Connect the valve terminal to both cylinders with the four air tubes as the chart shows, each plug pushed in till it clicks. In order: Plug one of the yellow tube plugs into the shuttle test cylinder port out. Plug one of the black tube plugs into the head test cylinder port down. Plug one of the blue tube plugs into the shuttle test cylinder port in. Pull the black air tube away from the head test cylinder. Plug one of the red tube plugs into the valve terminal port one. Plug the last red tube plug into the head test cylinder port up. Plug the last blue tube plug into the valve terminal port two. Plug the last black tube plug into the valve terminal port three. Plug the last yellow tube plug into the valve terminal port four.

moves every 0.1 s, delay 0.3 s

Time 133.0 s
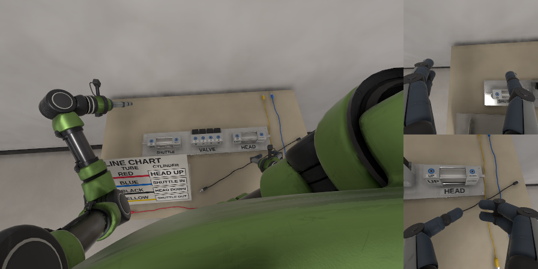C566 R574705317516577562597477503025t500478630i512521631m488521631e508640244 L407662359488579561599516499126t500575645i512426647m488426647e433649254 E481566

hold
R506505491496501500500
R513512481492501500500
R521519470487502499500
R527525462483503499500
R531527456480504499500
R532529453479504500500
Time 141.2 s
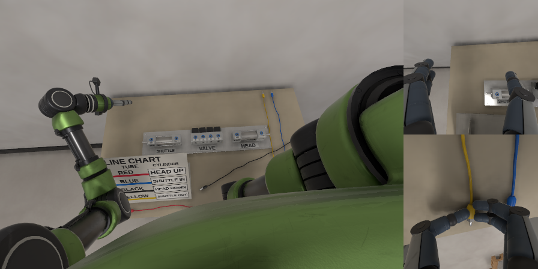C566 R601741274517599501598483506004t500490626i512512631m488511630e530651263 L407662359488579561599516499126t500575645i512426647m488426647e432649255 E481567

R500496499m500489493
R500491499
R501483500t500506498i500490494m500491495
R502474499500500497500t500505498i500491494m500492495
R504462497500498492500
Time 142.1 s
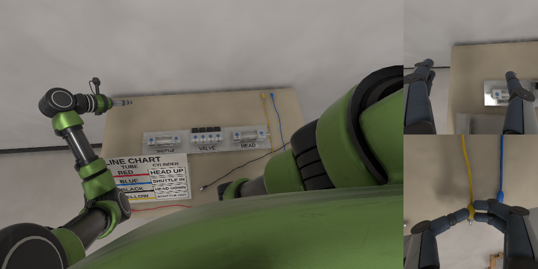C566 R602732274521598501598479506005t500490627i512512631m488511630e527650262 L407662359488579561599516499126t500575645i512426647m488426647e432649254 E481567

R514430498502495482500t500509495i500487492m500489493
R515429501503495483500
R513432508506494484500t500510495i500487491m500488493
R511436520509493485500
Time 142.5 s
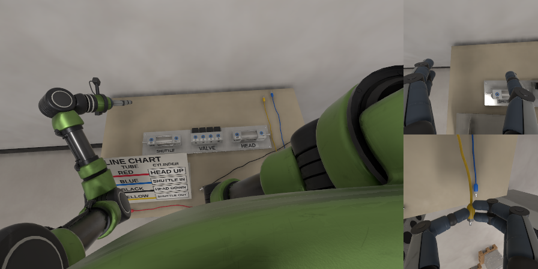C566 R606709273541591504591459511004t500490627i512511631m488511630e514646261 L407662359488579561599516499126t500575645i512426647m488426647e433649255 E481567

R507445534513491487500
R503455547516489491500
R500466557519488495500
R497473562520487498500
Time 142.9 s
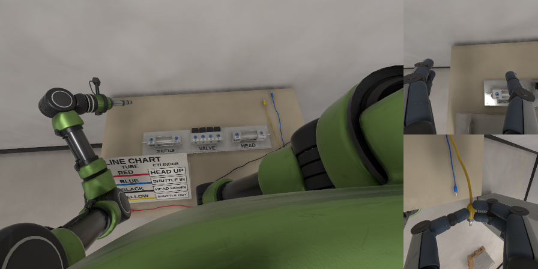C566 R610691276553584512583445513004t500490626i512511631m488511630e510644261 L407662359488579561599516499126t500575645i512426647m488426647e433649254 E481567

R494478566520486501500
R491482567519486503500
R487485566519485505500
R483488565518484507500
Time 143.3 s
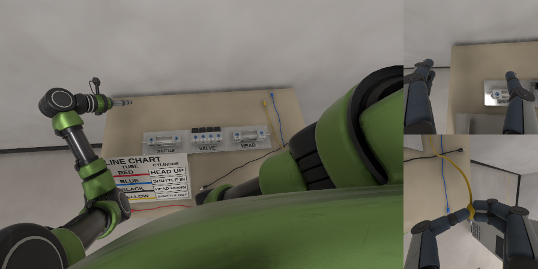C566 R610679294555576534578438512004t500490626i512511631m488511630e511644256 L407662359488579561599516499126t500575645i512426647m488426647e433649255 E481567

R476491561517483509500
R469496555516483511500
R461502547514482513500t500509496i500486490m500488492
R456507540513482515500
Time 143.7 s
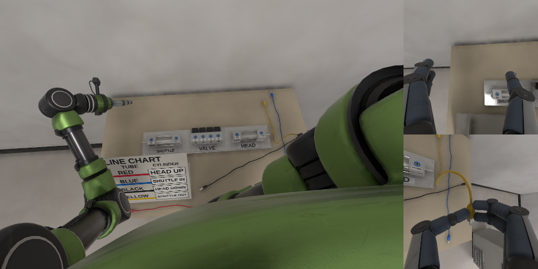C566 R604674318543569558579440513004t500490626i512511631m488511630e519647251 L407662359488579561599516499126t500575645i512426647m488426647e432649255 E481567

R452510534511482515500
R450512530510482516500
R448513526509481516500
R448514523508481516500
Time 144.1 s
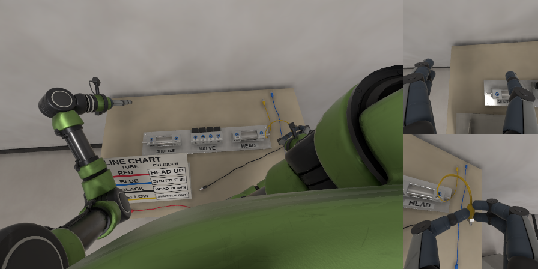C566 R592675331524565572583448519004t500490627i512511631m488511630e523647249 L407662359488579561599516499126t500575645i512426647m488426647e432649254 E481567

R448515521508481516500
R448516519507481517500
R448517517507481517500
R448517516506481517500
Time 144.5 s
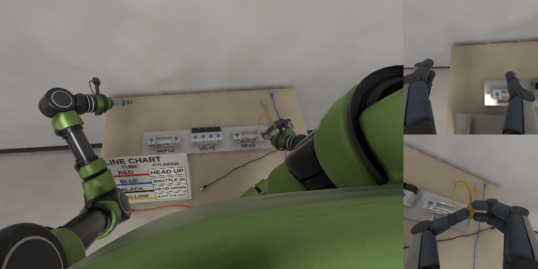C566 R574679341495559581586461533004t500490627i512511631m488511630e527648246 L407662359488579561599516499126t500575645i512426647m488426647e432649254 E481567

R447519515506481517500
R445522516506481516500
R442525517506482516500
R439527516507483516500
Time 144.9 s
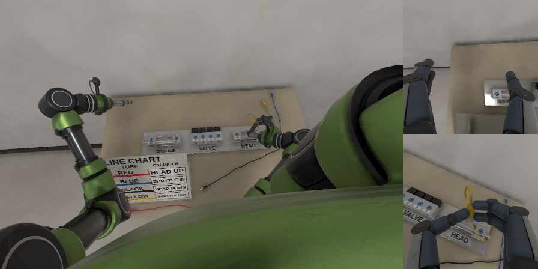C566 R559684346472551581584472546004t500490627i512511631m488511630e530649245 L407662359488579561599516499126t500575645i512426647m488426647e432649254 E481567

R437527514507484515500
R435527510507486514500
R434526507507487513500t500509497
R433526502506489512500
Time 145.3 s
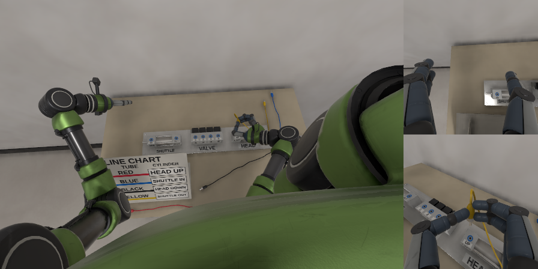C566 R540691352449539577578482560004t500490627i512511631m488511630e537650246 L407662359488579560599516499126t500575645i512426647m488426647e432649254 E481567

R432525499506491511500
R432523495506493510500
R431522492507494509500
R431521489507495508500
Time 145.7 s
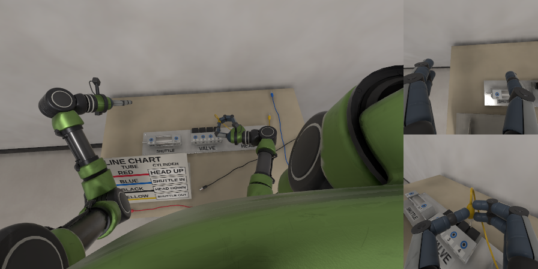C566 R516699354433524571570488570004t500490627i512511631m488511631e545651249 L407662359488579560599516499126t500575645i512426647m488426647e432649254 E481567

R432521486507495508500
R432521484506496508500
R435521483506496507500
R440521483506497507500
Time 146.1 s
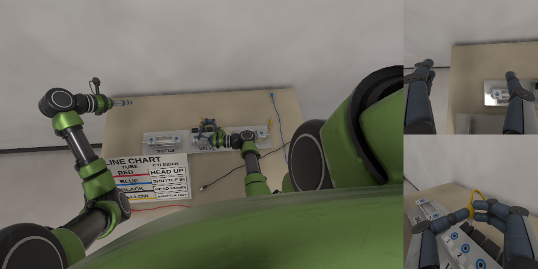C566 R497705352428513568568489573004t500490627i512511631m488511631e549652252 L407662359488579560599516499126t500575645i512426647m488426647e433649254 E481567

R449520485506498506500
R459518487505499505500
R471514490504499503500i500486489
hold
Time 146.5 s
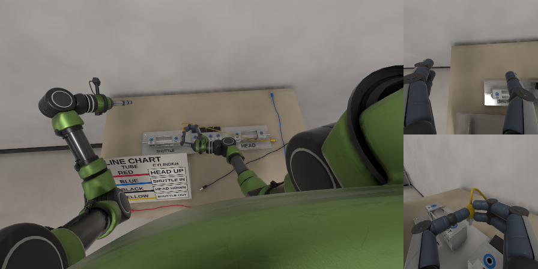C566 R477711347425503566566490575004t500490627i512511631m488511631e551653259 L407662359488579560599516499126t500575645i512426647m488426647e433649254 E481567

R493504497t500505499i500488490m500490493
Rt500504500i500489491m500491494
hold
Rt500505498
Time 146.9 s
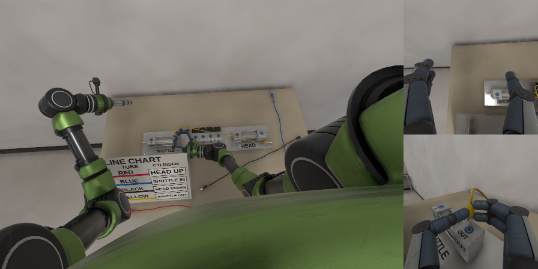C566 R467715345425497566566489575004t500489628i512511631m488511631e549653267 L407662359488579560599516499126t500575645i512426647m488426647e433649254 E481567

hold
Rt500509493i500497501m500495499
Rt500509493i500497502
Rt500502502i500502506m500501505
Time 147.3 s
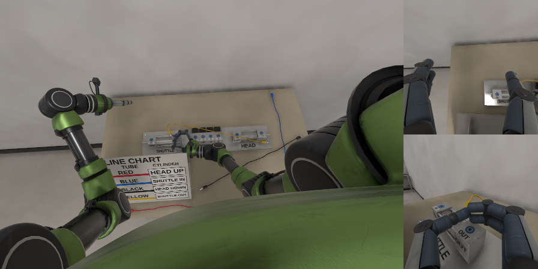C566 R467715345425497566565489575000t500492628i512503624m488503625e548653268 L407662359488579561599516499126t500575645i512426647m488426647e433649254 E481567

Rt500500501i500503503m500502503
Rt500506497i500498500m500497500
Rt500513490i500492496m500491495
R501499499
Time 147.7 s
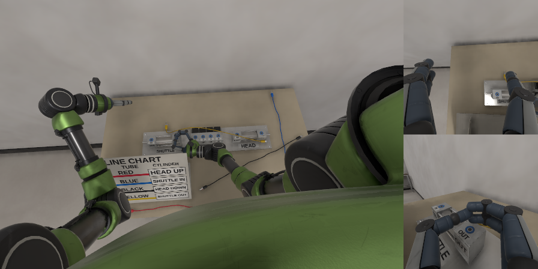C566 R467715345425497566565489575000t500494628i512503628m488503628e548653268 L407662359488579561599516499126t500575645i512426647m488426647e433649254 E481567

R509495502502499497500t500508494i500495498m500495497 L500499495500498500500
R519491505504498494500t500501500i500501501m500501501 L500499490499497499500
R533485511507497489500t500491503i500509503m500509503 L500499483498494499500
R544482516509497484500t500494503i500506503m500506503 L500498478498492498500
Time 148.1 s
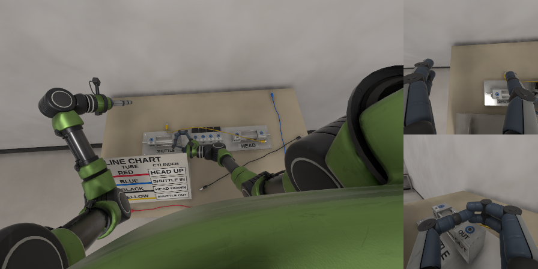C566 R467715345425497566565489575000t500497626i512502627m488501628e548653268 L407662359488579561599516499126t500575645i512426647m488426647e433649254 E481567

R552480520510496481500t500490502i500509502m500510502 L500498475497491498500
R555480522510496479500t500497501i500503501m500504501 L500498474497490498500
R556480523510496479500t500494500i500506500m500507500 L499499474497490498500
R555480523510496479500t500498500i500503500m500502500 L499499474497490498500
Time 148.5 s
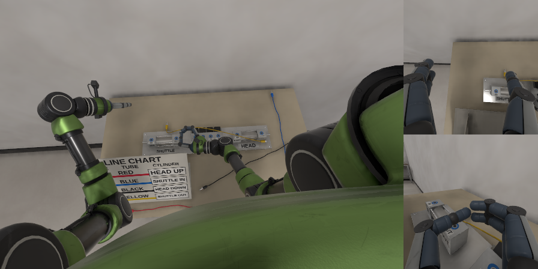C566 R477711348422502563561476576000t500491629i512508630m488508630e551653262 L407662354485580558599515505126t500575645i512426647m488426647e434650251 E481567

R555479523510496478500t500495500i500506500m500505500 L499499475498491498500
R554478522509496478500t500497500i500503500m500502500 L500499474497491498500
R555477521509497478500t500495500i500505500m500505500 L500498475497491498500
R554476520509497478500t500498500i500502500m500502500 L500498474497491499500
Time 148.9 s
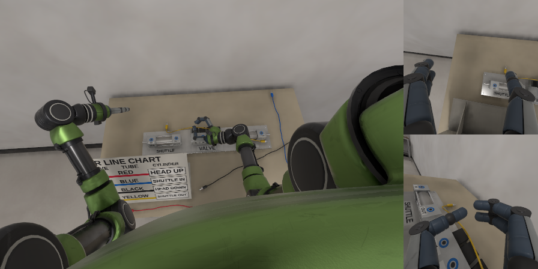C566 R494705356421512560549455575011t500486629i512513630m488514631e550652258 L406661346481582554598513515126t500575645i512426647m488426647e436651246 E481567

R554475520509497478500t500496500i500504500m500505500 L499498475497491499500
R554474520509496478500i500503500 L499499475497490498500
R554474520508496478500 L499499475498490498500
R553474520508496478500m500501500 L500499475498490498500
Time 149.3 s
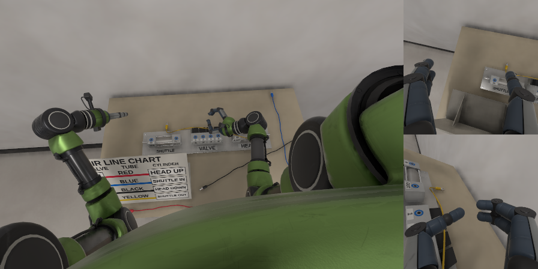C566 R513698363424527559531436570020t500481629i512518631m488518631e548653259 L406661337477584549596511525126t500575645i512426647m488426647e440652239 E481567

R550475519507496479500 L500499476498491498500
R545477516507497481500 L500498478498492499500
R538480513506497484500 L500498482498494499500
R530484510505498487500 L500499486498495499500
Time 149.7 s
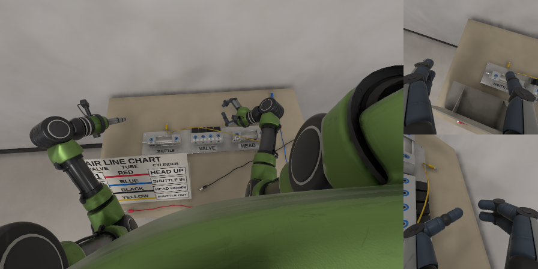C566 R528691369428538558514426566025t500479629i512520631m488521631e549653263 L406661331474586545593510534126t500575645i512426647m488426647e442653235 E481567

R519489507 L499499490
R510494503
R504497501500500498500
hold
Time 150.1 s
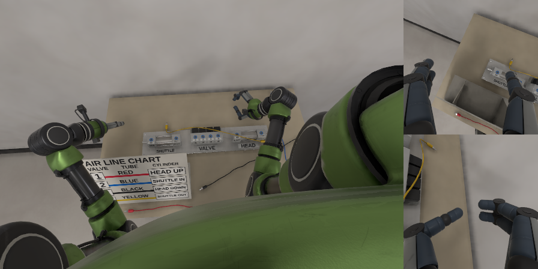C566 R540685373434546559499421561025t500479629i512520631m488521631e550653269 L405661325473587541591510540126t500575645i512426647m488426647e444653231 E481567

hold
hold
hold
hold
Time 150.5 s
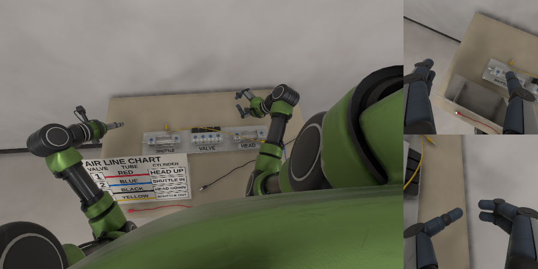C566 R542684374435548559497421561025t500479629i512520631m488521631e551653270 L405661325473587540591510541126t500575645i512426647m488426647e444653231 E481567

R499499499
hold
R499499498
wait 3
R500499499
B500501506
B500502517
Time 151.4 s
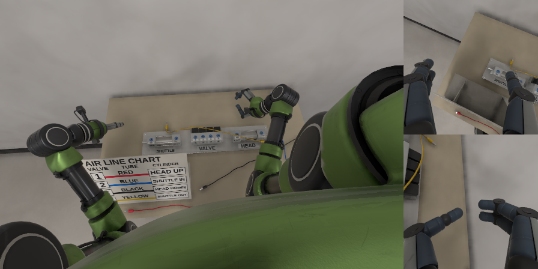C566 R542684374435548559497421561025t500479629i512520631m488521631e551653270 L405661325473587540591510541126t500575645i512426647m488426647e444653231 E481567

B501503532
B501505546
B501507558
B500508567
L499500498 B501508574
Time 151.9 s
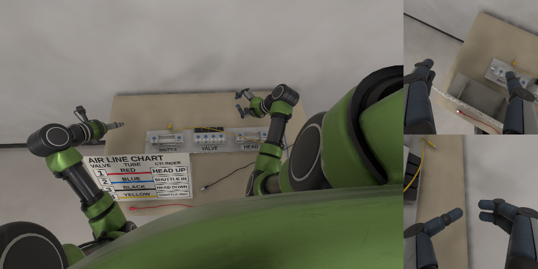C566 R541684374435548559497421561025t500479629i512520631m488521631e550653270 L405661325472587540591510541126t500575645i512426647m488426647e443653231 E481567

B501509578
B501509579
B501508577
B501507571
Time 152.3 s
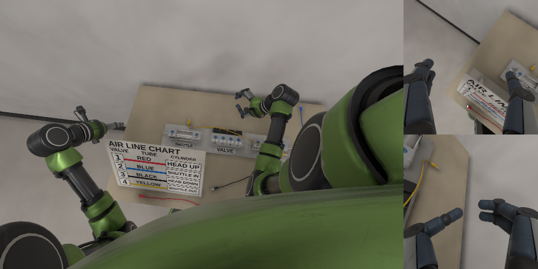C566 R542684374435548559497421561025t500479629i512520631m488521631e549653271 L405661324473587540591510541126t500575645i512426647m488426647e444653229 E481567

B501507562
B500506551
B500505538
B500503524
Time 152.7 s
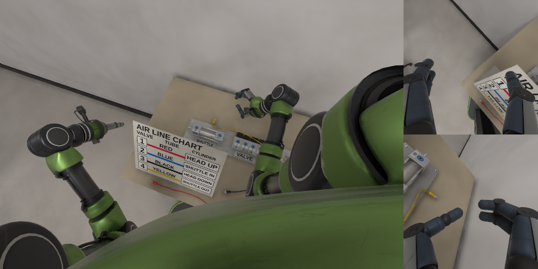C566 R542684374435548559497421561025t500479629i512520631m488521631e551653270 L406661325473587540591509541126t500575645i512426647m488426647e445653231 E481567

hold
hold
hold
hold
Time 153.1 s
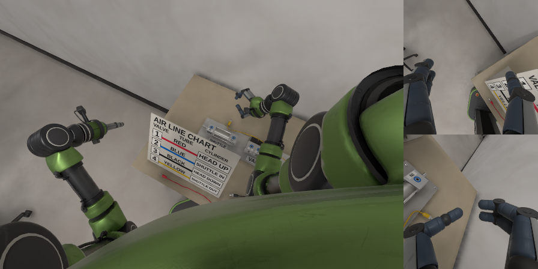C566 R542684374435548559497421561025t500479629i512520631m488521631e551653270 L406661325473587540591509541126t500575645i512426647m488426647e445653231 E481567

hold
hold
R501505501498498496500
R504512504496495493500
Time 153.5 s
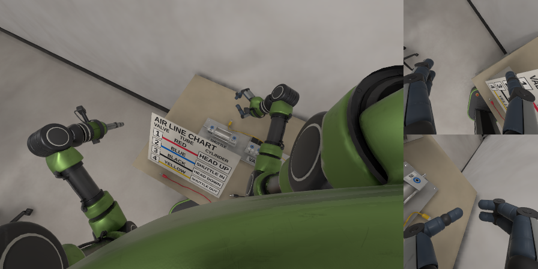C566 R541684374435548559497421561025t500479629i512520631m488521631e550653270 L405661325473587540591510541126t500575645i512426647m488426647e444653231 E481567

R508521508494491488500
R510528510492488485500
R511531511490487482500
R511532510490487481500
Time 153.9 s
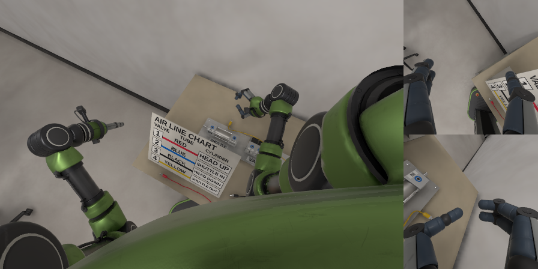C566 R542686374435551557494422562025t500479629i512520631m488521631e551653271 L406661325473587540591510541126t500575645i512426647m488426647e444653231 E481567

R509532510490487480500
R506532508489487480500
R503531506489487480500
R500531504489487480500
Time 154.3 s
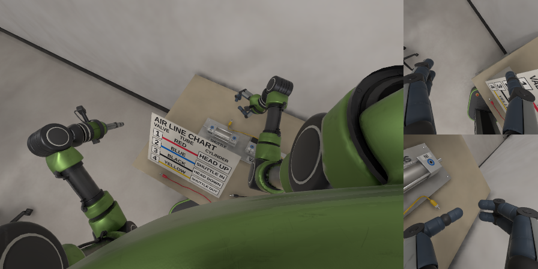C566 R545695377439566543472431567025t500479629i512520631m488521631e553651281 L405661325473587540591510541126t500575645i512426647m488426647e444653231 E481567

R497532501490488479500
R494532498491488479500
R492532494492488479500
R491532492493488479500
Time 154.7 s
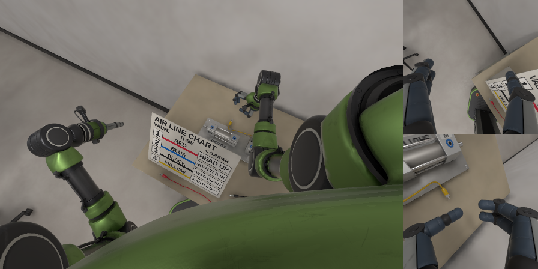C566 R547706379449582526450447568025t500479629i512520631m488521631e553649291 L406661324473587540591510541126t500575645i512426647m488426647e444653231 E481567

R491532489493488478500
R490532487494488478500
R491530486495489479500
R492526487496490482500
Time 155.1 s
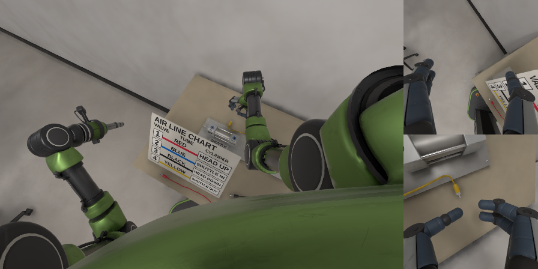C566 R545718378469595511429470564025t500479629i512520631m488521631e549647298 L406661324473587540591510541126t500575645i512426647m488426647e444653230 E481567

R494521490497491485500
R496516492498493488500
hold
R499504497
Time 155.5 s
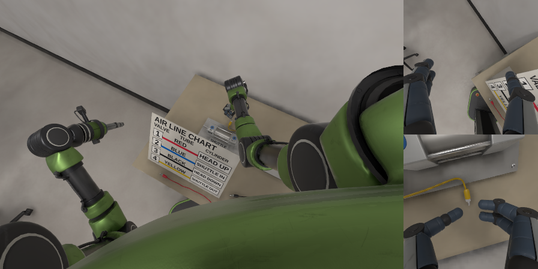C566 R543728374490599503418490556025t500479629i512520631m488521631e545646300 L406661324473587540591510541126t500575645i512426647m488426647e444653230 E481567

hold
hold
hold
R499510498500499500500
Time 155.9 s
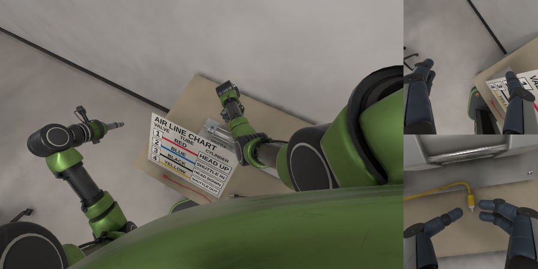C566 R542731372498600501414498552025t500479629i512520631m488521631e543646301 L406661324473587540591510541126t500575645i512426647m488426647e445653230 E481567

R497520497
R497526496
R498524498500499500500
R500519498
R500513499
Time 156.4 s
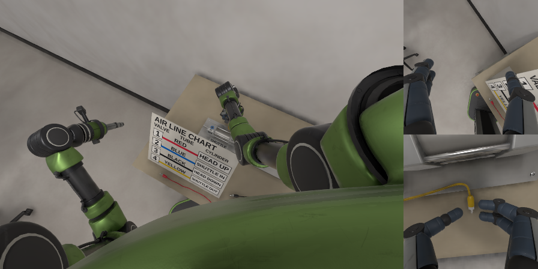C566 R542734372498600501414498551025t500479629i512520631m488521631e543645302 L406661324473587540591510541126t500575645i512426647m488426647e444653231 E481567

hold
hold
hold
Rt500504500i500496500m500496500
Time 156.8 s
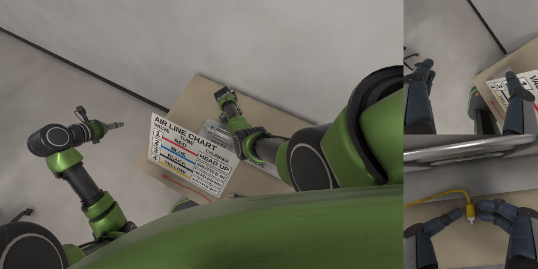C566 R541741372498600501414498550025t500479629i512520631m488521631e542643306 L406661324473587540591510541126t500575645i512426647m488426647e444653230 E481567

Rt500503499i500497499m500497499
R500500499t500509495i500493497m500493497
Rt500513492i500489495m500489495
Rt500510495i500492497m500492497
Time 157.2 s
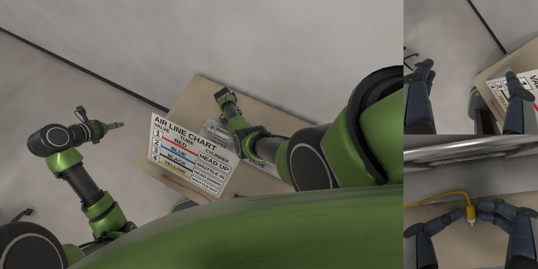C566 R541741372498600501414498550022t500480629i512519631m488519631e542643306 L406661324473587540591510541126t500575645i512426647m488426647e444653231 E481567

Rt500508496i500493497m500492497
Ri500493497
Rt500506498i500492497m500492497
Rt500504500i500494498m500494498
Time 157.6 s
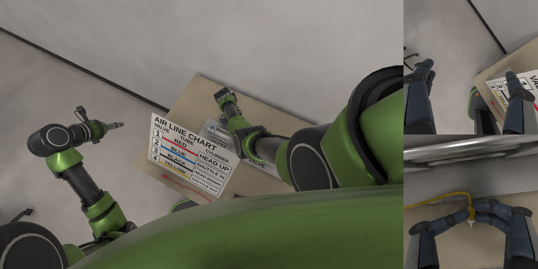C566 R541742372498600501414498550005t500490624i512512628m488512628e542643306 L406661324473587540591510541126t500575645i512426647m488426647e444653230 E481567

hold
R501500499t500505499i500494497m500494497
Rt500506498i500492496m500493497
Rt500507497i500491495m500491496
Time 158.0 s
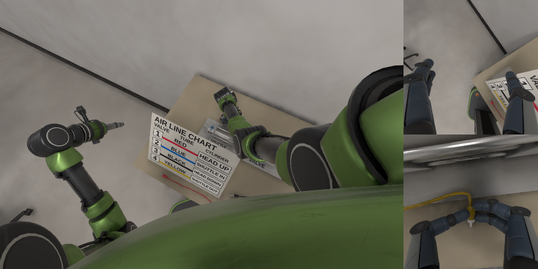C566 R541741372498600501414498550005t500490625i512512629m488512629e542643306 L406661324473587540591510541126t500575645i512426647m488426647e444653231 E481567

R500499499t500509496i500489494m500490495
R500496499
R501491499i500489493m500489494
R501484499t500507497i500491494m500491495
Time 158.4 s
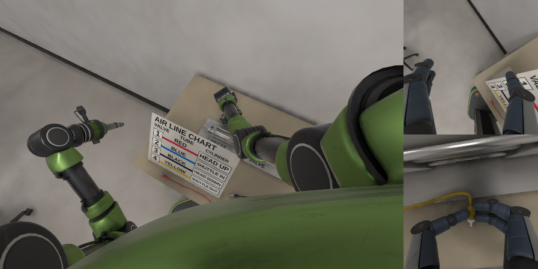C566 R541741372498600501414498550004t500490625i512512630m488512630e542643306 L406661324473587540591510541126t500575645i512426647m488426647e445653231 E481567

R502476501500500501500t500505498i500492495m500492496
R506467506501498504500
R512458513501497508500
R518452517502496510500
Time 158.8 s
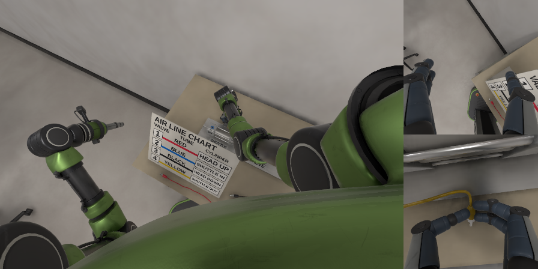C566 R541739372498600501414498550004t500490626i512512630m488512630e542644304 L406661324473587540591510541126t500575645i512426647m488426647e444653230 E481567

R522447519503495511500
R525445518505494511500t500506497i500491494m500492495
R525443515506493512500t500507496i500490493m500490494
R524441510508493512500t500509495i500489492
